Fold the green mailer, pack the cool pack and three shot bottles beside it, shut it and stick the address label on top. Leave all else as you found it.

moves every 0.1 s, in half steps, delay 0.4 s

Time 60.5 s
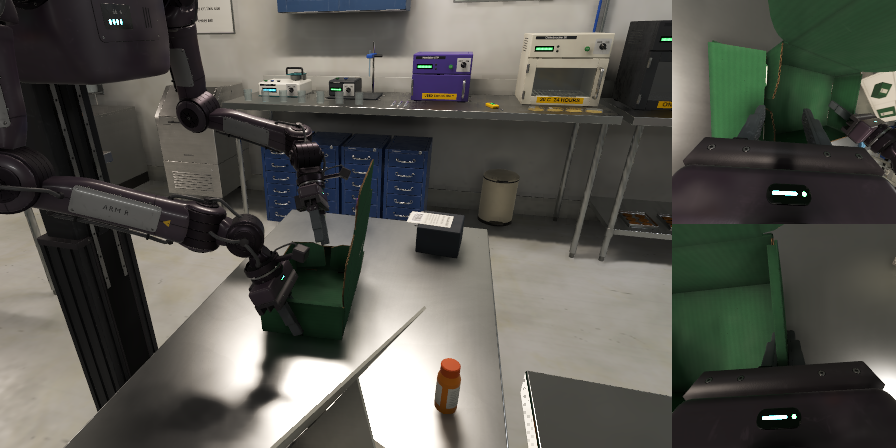C525 R483634415541591491480500402009e378551404 L493617472519581444483447417053e409550538

L499522504531498482500
L501522504529498482500
L501522504527496481500
L500522506525498481500
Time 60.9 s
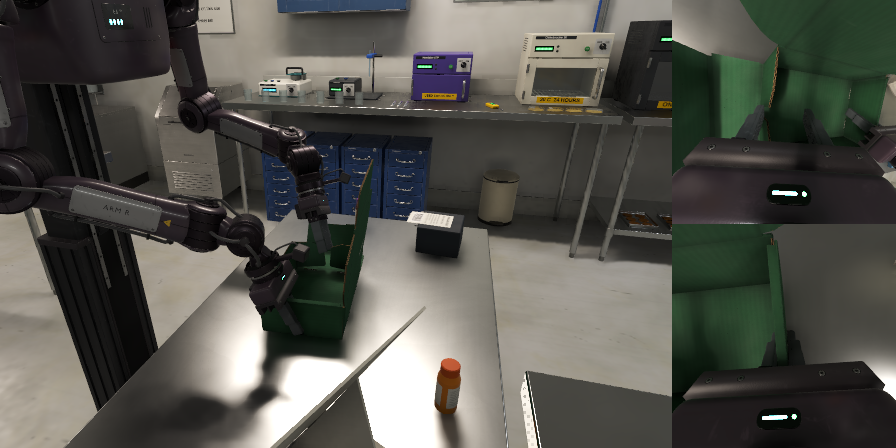C525 R483634415541591491480500402009e378551404 L495621469525589462481466408056e410550537

L503524505520498483500
L505530504516498490495
L504524501508500494500
L501512503503500497487
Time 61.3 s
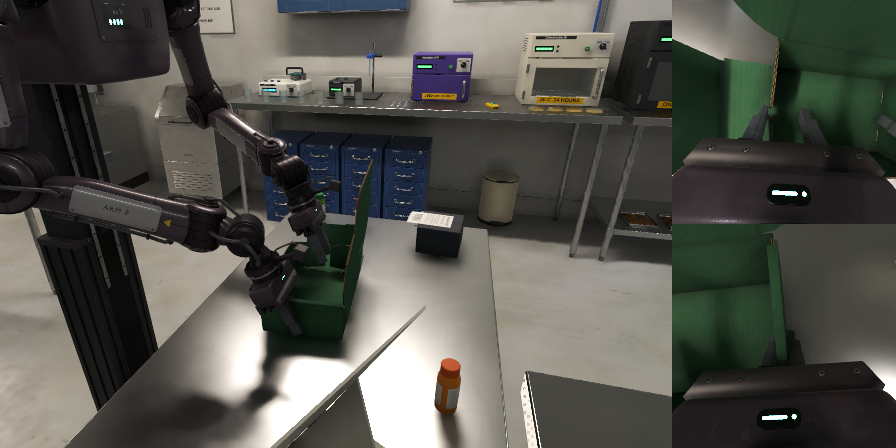C525 R483634415541591491480500402009e378551404 L494626470538591482480489403045e414549542

L501504509
L502500513500500500487
L502496515
L503494516499500502493
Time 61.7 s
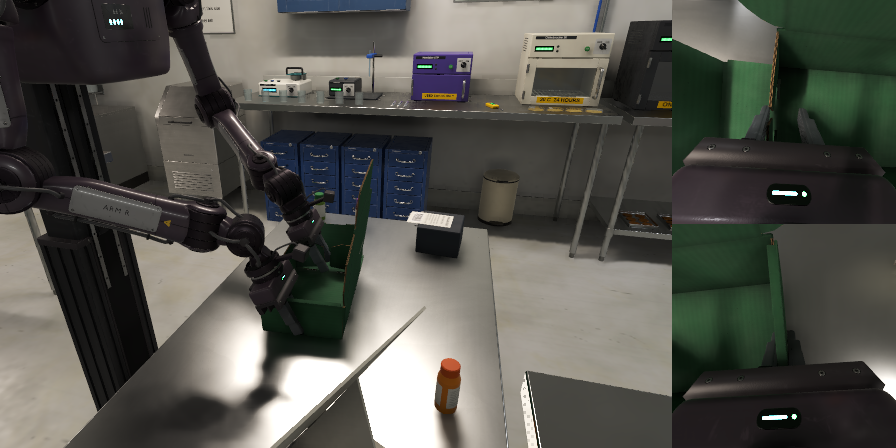C525 R483634415541591491480500402009e378551404 L495631471545589491480500402034e420548542

L503496511
hold
hold
hold
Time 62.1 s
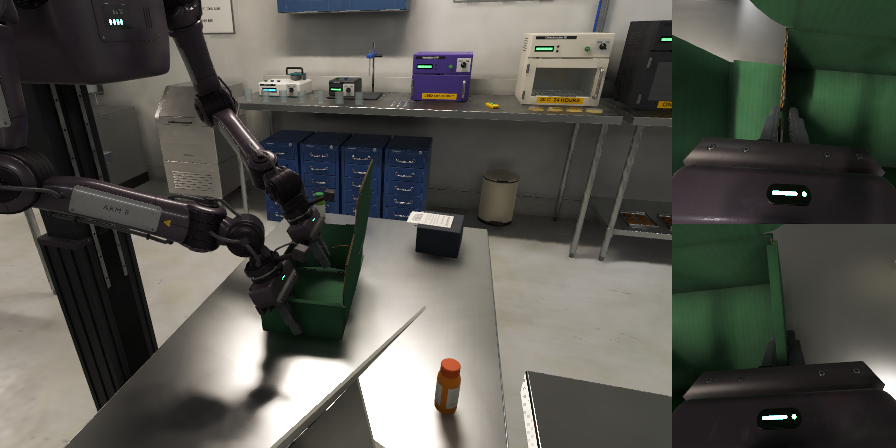C525 R483634415541591491480500402009e378551404 L496631473545589491480501402008e419548543

R496522507498502493495 L480462504500500500511
R496526507498502493495 L462426507500500500519
R496528507500502494495 L462422513498500499500
L473436519495500503523
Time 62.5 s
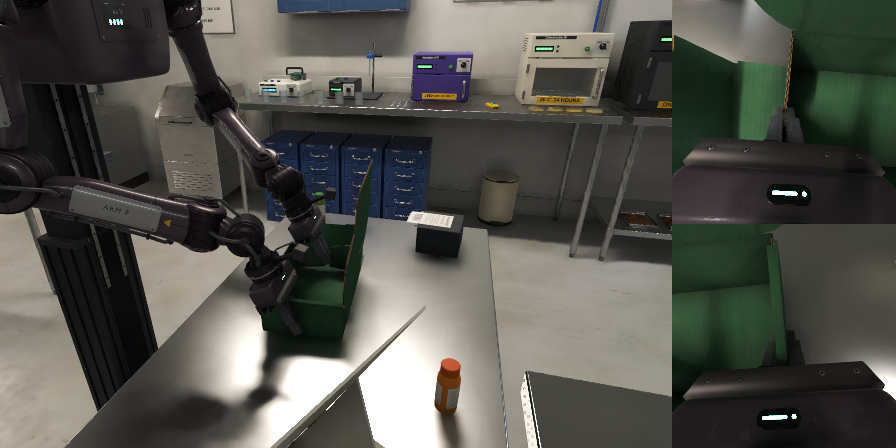C525 R483634415541591491480500402009e378551404 L496631474544589491480500402005e419548544

L492456531489500507500
L510474547482500511527
L523486562477502514500
L526492571476502516500e456514459
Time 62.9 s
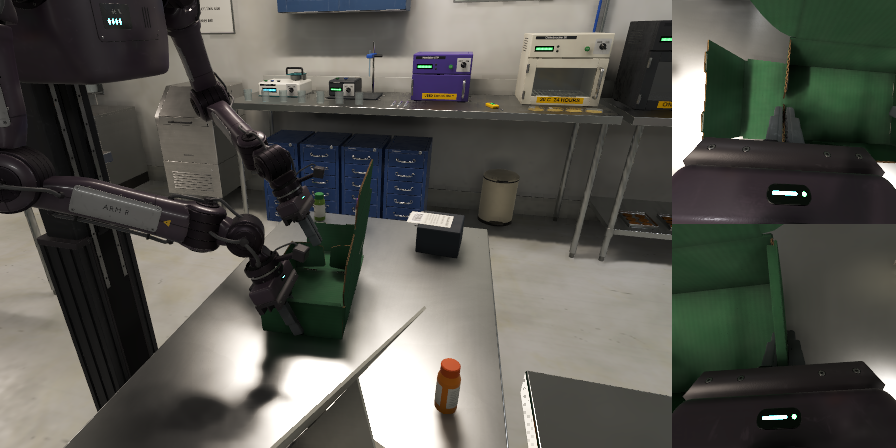C525 R483634415542591491480500402009e378551404 L489617476544589490480499402005e415545551

L528496578473502519503e496516459
L531496581471502520500e534514473
L528502570473502519500
L524514545479502514500
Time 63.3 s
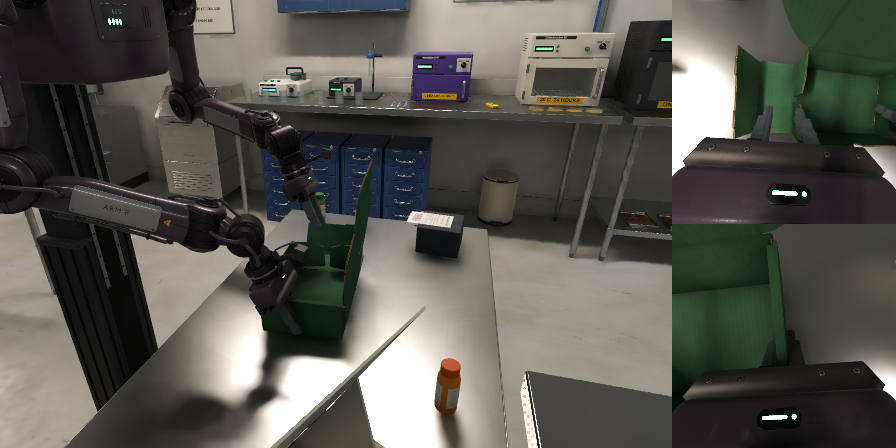C525 R483634415542591491480500402009e378551404 L491611487536590477480483403032e401546551

L517532518486502510500
L511548491
L506558473500500500496
L506562466
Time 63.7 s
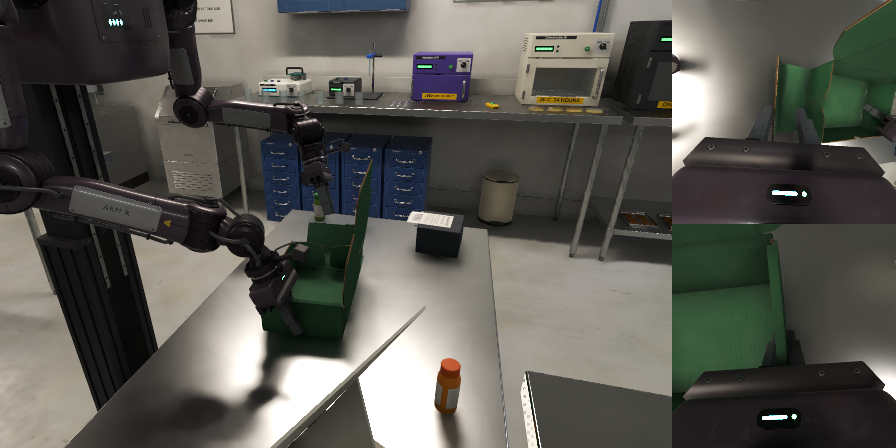C525 R483634415541591491480500402009e378551404 L497611503524588458482462409035e405548546

L505552472500500500465
L502526488
L501506498
hold
